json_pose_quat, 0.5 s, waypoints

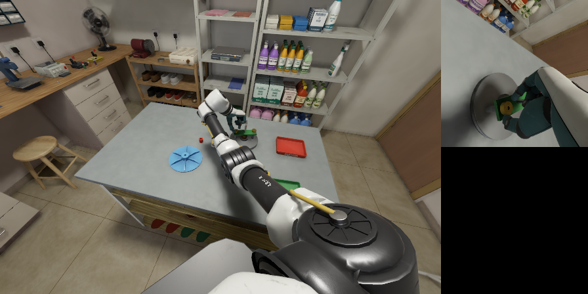R 561 -473 928, -28 -7 -96, 23 -97 0, 15, tips 15 25 124, 15 69 125, 6 43 74, -10 40 66, -21 39 60. Base. Head -33 45. Camera 76 -48 1460, 57 -38 -73, -54 -84 2
{"arm": {"position": [0.561, -0.473, 0.928], "rotation": [0.017, 0.982, 0.116, -0.146], "gripper": 0.015, "thumb": [0.015, 0.025, 0.124], "index": [0.015, 0.069, 0.125], "middle": [0.006, 0.043, 0.074], "ring": [-0.010, 0.040, 0.066], "little": [-0.021, 0.039, 0.060]}, "base": [0.000, 0.000, 0.000], "head": [-0.576, 0.784]}

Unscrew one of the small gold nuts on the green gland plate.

{"arm": {"position": [0.561, -0.473, 0.920], "rotation": [0.014, 0.984, 0.100, -0.145], "gripper": 0.018, "thumb": [0.015, 0.024, 0.124], "index": [0.015, 0.070, 0.125], "middle": [0.006, 0.043, 0.075], "ring": [-0.010, 0.041, 0.066]}, "head": [-0.570, 0.781]}
